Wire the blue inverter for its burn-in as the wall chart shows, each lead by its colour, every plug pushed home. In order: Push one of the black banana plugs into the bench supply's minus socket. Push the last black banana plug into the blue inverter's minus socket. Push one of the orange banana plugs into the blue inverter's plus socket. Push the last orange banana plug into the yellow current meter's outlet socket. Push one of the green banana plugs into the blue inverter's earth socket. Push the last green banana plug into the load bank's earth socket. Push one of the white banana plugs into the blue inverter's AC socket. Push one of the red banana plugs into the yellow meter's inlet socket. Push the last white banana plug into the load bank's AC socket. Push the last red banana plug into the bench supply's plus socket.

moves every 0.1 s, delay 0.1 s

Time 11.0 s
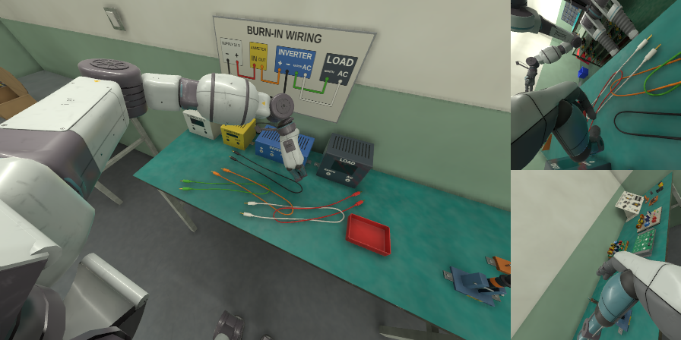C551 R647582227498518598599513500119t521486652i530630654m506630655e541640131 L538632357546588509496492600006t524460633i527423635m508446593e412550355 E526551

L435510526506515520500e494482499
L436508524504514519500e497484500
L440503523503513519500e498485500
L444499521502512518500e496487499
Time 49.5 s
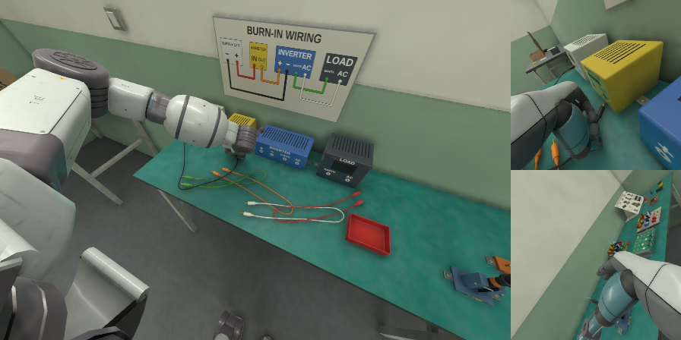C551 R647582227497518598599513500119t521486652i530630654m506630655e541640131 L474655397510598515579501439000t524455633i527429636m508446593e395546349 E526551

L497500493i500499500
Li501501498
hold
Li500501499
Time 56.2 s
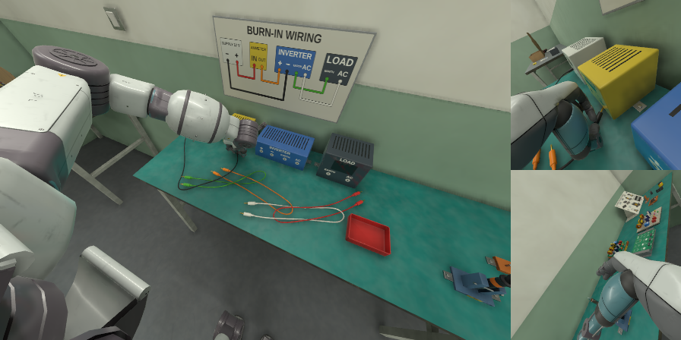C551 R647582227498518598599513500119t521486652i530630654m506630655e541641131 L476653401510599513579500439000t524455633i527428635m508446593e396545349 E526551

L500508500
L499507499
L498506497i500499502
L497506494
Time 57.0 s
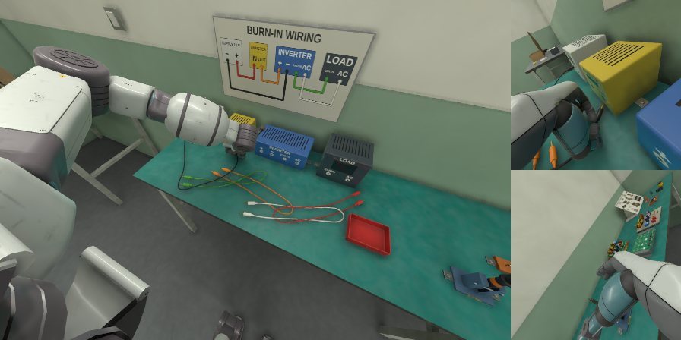C551 R647582227497518598599513500119t521486652i530630654m506630655e541640131 L475654398510598515579501439000t524455633i528430634m508446593e396546350 E526551

L495503490i499497502
L496501493i500500499
hold
hold
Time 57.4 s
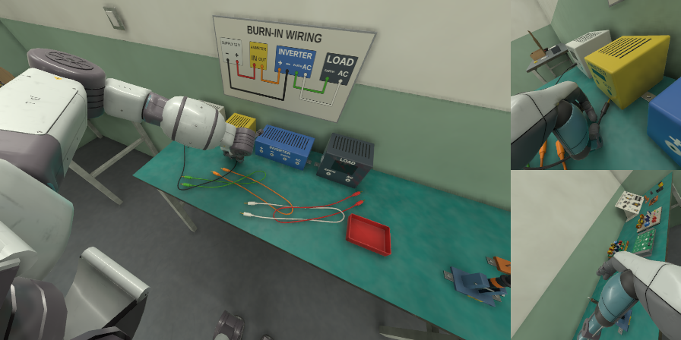C551 R647581227498518598599513500119t521486652i530630654m506630655e541640131 L473656394510598514579500439000t524455633i527427637m508446593e393546348 E526551

Li500501499
hold
L500499500t500502500i500499499
L500495499t500505500i500495500
L500490499
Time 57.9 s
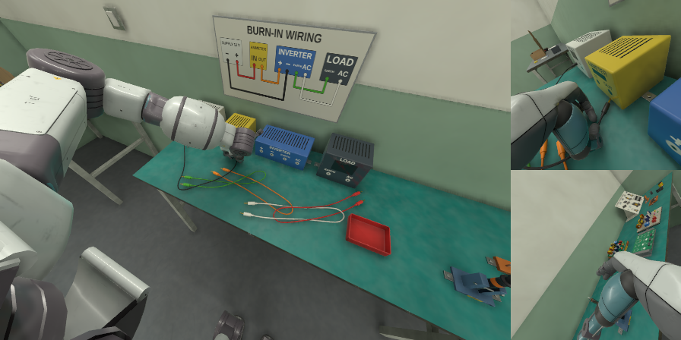C551 R647581227497518598599513500119t521486652i530630654m506630655e541640131 L473655394510598514579500439000t524456633i527428635m508446593e393546348 E526551

L500490500499496500500
L500492500499492499500
L501494500499488499500
L500494499499486499500
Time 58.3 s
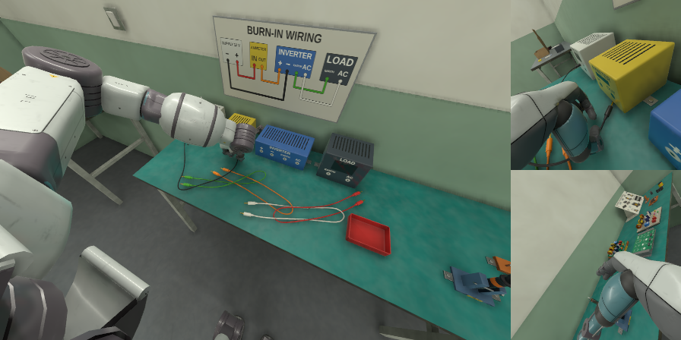C551 R647581227498518598599513500119t521486652i530630654m506630655e541640131 L473652394510599514582499443005t524460633i527423636m508446593e393545348 E526551

L500493498499484499500
L500493497499483499500e509500504
L499495496499482499500e509500504
L499495496500482499500e509500504
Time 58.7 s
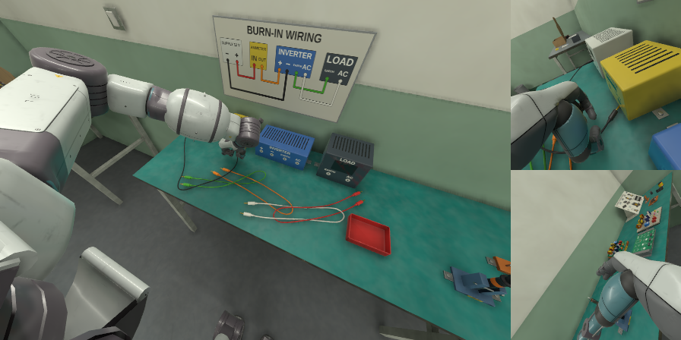C551 R647582227498518598599513500119t521486652i530630654m506630655e541640131 L473649393509598515593497463006t524460633i527423636m508446593e396546349 E526551

L498496495499482499500
L499496495499483498500
L499496495499485498500
L499497495500487499500
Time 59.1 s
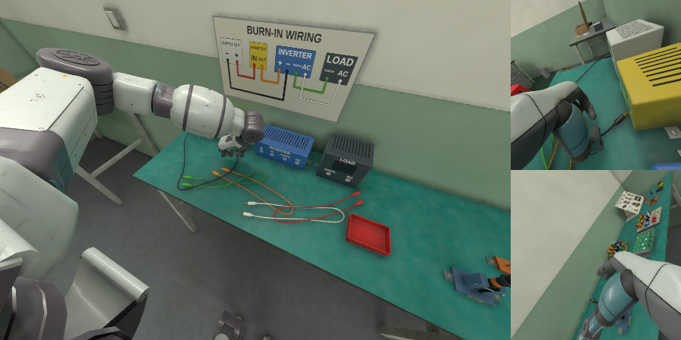C551 R647582227498518598599513500119t521486652i530630654m506630655e541640131 L472647391508598516599495485006t524460633i527423636m508446593e398546350 E526551

L499497497500490499500
L499498498500493500500
L499499499500496500500
hold
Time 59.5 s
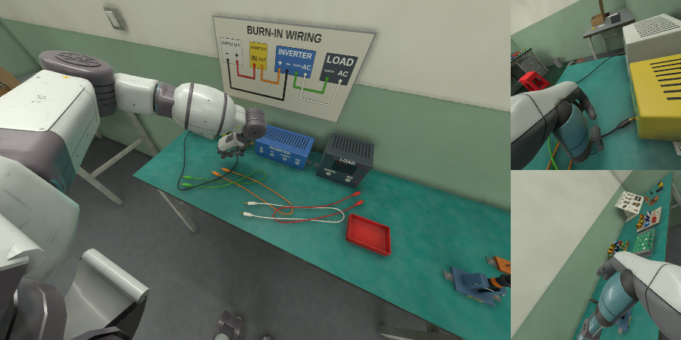C551 R647581227498518598599513500119t521486652i530630654m506630655e541640131 L471646390506598518600493504006t524460633i527423636m508446593e398547350 E526551

hold
hold
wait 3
L500500500500503500500t500495500i500504500
L500499500500506501500t500496499i500503499
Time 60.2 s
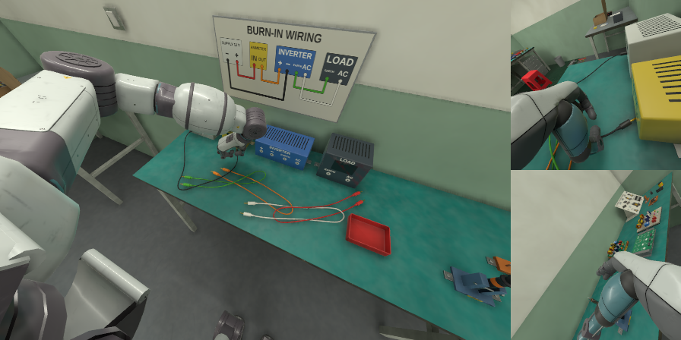C551 R647581227497518598599513500119t521486652i530630654m506630655e541640131 L471646389506598518600493505006t524460633i527423636m508446593e399547351 E526551

L500499500500509501500t501489496i501509496m500500497
L500499501500512501500t500498500i500502500m500499500
L499499501500515502500t501496498i501505498m500500499
L499498501500518502500t501491496i502510496m500500497
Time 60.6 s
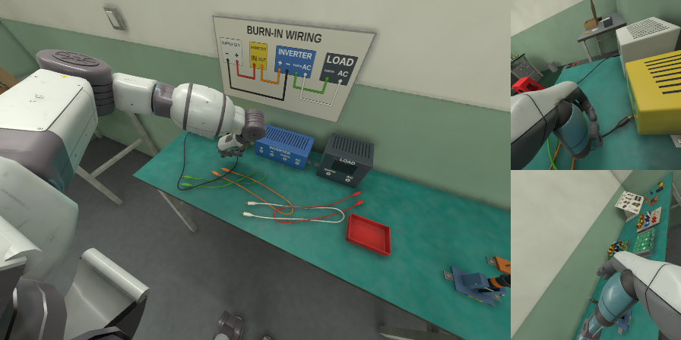C551 R647581227497518598599513500119t521486652i530630654m506630655e541640131 L472645389507598517600494495000t525453632i527429634m508446591e397546350 E526551

L500499500500519502500t500501500i500501500m500500501
L499499500501519502500t499504503i499496503e491492496
L499499500501518501500
L500498501501518501500
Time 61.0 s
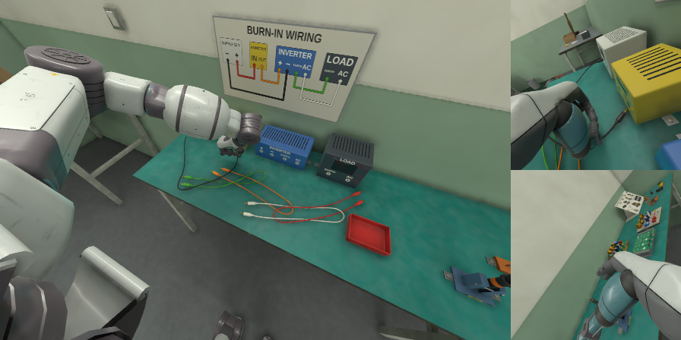C551 R647582227497518598599513500119t521486652i530630654m506630655e541640131 L471645390508599515594497467000t525452631i528431634m508446592e394544349 E526551

L499500500501516501500
L499499501501513501500t500501500
L500499501501510501500
L500499501501508500500
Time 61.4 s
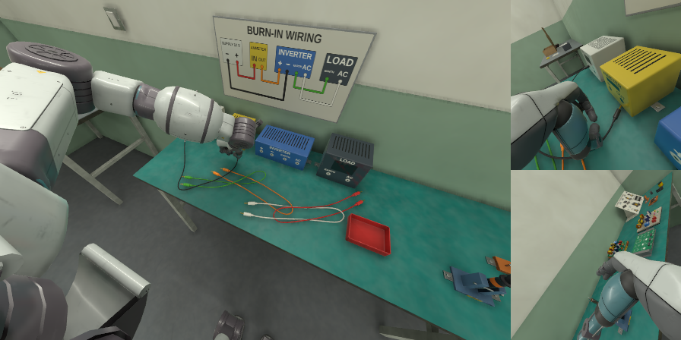C551 R648582227497518598599513500119t521486652i530630654m506630655e541641131 L471645390510599514584499446000t524455634i527428636m508445593e390542347 E526551

hold
L499500500500502500500
hold
hold
